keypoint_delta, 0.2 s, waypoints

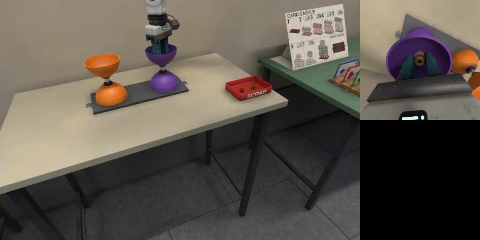R -88 323 828, 0 100 0, -57 0 -82, 33. Base. Camera 461, -3 61 79, 100 5 0

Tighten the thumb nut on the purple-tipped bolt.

R500501500481499473519499527 B500500500
